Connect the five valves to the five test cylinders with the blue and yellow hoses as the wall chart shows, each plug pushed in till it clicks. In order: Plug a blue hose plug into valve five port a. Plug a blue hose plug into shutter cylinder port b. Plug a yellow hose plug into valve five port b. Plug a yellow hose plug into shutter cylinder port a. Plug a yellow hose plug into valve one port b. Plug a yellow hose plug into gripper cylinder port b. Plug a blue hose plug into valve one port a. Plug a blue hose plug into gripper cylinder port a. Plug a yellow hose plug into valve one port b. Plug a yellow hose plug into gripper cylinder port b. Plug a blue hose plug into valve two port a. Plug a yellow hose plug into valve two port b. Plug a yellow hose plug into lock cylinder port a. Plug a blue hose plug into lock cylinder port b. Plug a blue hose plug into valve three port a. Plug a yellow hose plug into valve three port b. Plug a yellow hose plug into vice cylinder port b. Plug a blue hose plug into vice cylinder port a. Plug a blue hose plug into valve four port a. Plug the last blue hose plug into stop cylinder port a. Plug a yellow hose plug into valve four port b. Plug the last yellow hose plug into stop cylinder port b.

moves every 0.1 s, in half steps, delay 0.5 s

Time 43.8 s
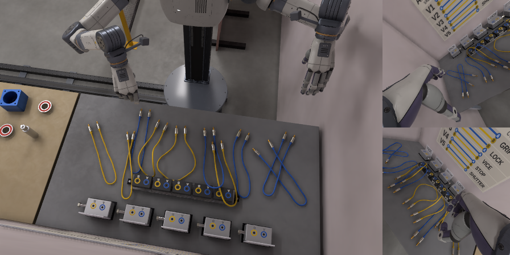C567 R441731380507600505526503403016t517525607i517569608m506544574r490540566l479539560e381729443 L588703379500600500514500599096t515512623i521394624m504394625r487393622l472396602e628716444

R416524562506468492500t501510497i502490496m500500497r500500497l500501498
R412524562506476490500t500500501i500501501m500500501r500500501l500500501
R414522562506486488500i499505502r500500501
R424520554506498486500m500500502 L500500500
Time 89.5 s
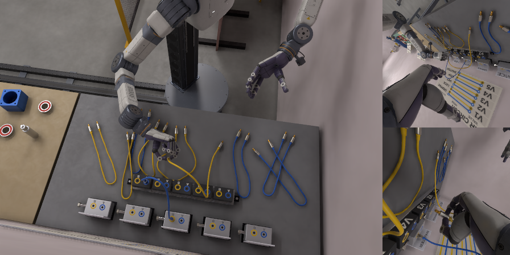C567 R470764323520538410598499522001t518535606i519558608m506545563r490543556l478542551e420767435 L559714370484498401584448487096t515512623i521394624m504394625r487393622l472396602e612671487

R452514473t501510495i501490495
R469520484
R485520491
R496516496
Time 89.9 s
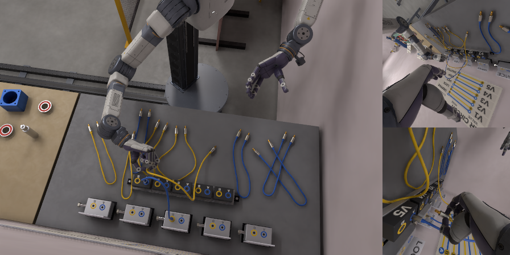C567 R451764313521538410598500522001t518535606i519558608m506545563r490543556l478542551e418762427 L559714370484498401584448487096t515512623i521394624m504394625r487393622l472396602e612671487

hold
hold
hold
R502508494492492499500
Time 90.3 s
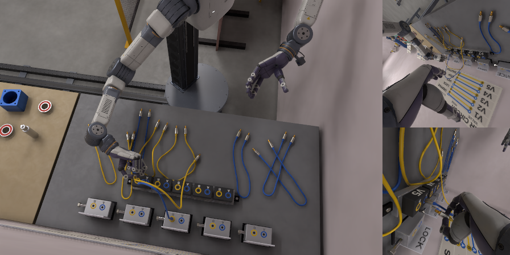C567 R440766307521537410598500522001t518535606i518558608m506545563r490543556l478542551e419760422 L559714370484498401584448487096t515512623i521394624m504394625r487393622l472396602e612671487

R505518488486486495500
R505520490490488495500
R502514496
R500510502
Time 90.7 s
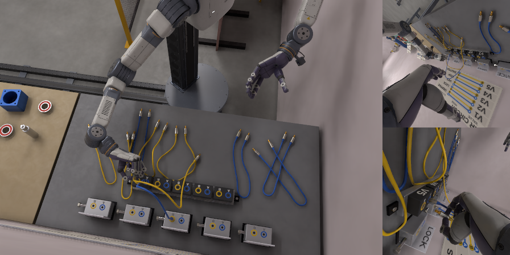C567 R440768307520538410598500522001t518535606i518558608m506545563r490543556l478542551e419760421 L559714370484498401584448487096t515512623i521394624m504394625r487393622l472396602e612671487

R498508504
R498510504
R498512502
R500512502
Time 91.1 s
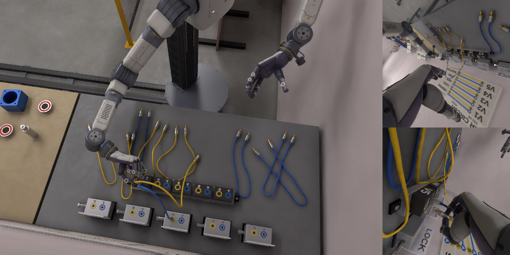C567 R441770305527531409596499528001t518535606i518558608m506545563r490543556l478542551e422761418 L559714370484498401584448487096t515512623i521394624m504394625r487393622l472396602e612671487

R500510502
R498510502
R498510502
R498510502
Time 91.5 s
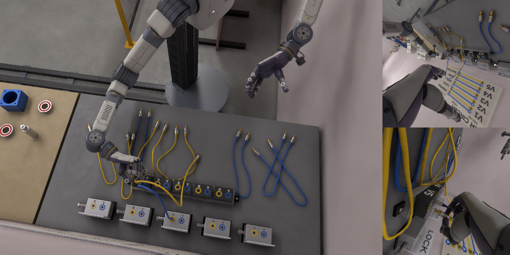C567 R441772306528531409596499529001t518535606i518558608m506545563r490543556l478542551e422761419 L559714370484498401584448487096t515512623i521394624m504394625r487393622l472396602e612671487

R498510504
R499510508506500504500
R497510510512500505500
R497514508512500503500t502511494i502490494
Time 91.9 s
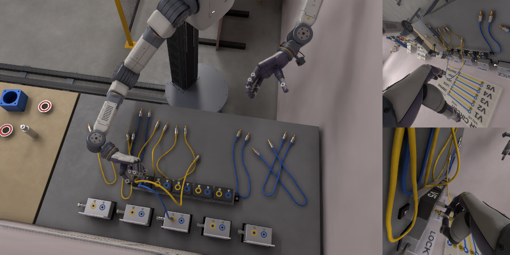C567 R441775306528531409596499529001t518535606i518558608m506545563r490543556l478542551e423762419 L559714370484498401584448487096t515512623i521394624m504394625r487393622l472396602e612671487

R496518504506500502500t503513493i503488492
R496522502t503515492i503486491
R496524500t503517490i502484489
R494528500t504518489i501481487
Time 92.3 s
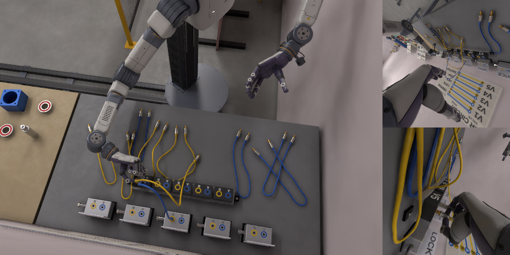C567 R440776307528531409596499529001t518535606i518558609m506545563r490543556l478542551e423763420 L559714370484498401584448487096t515512623i521394624m504394625r487393622l472396602e612671487

R494530500t505520487i503480486
R496530500t506520487
R498532498e500502502
R496528498
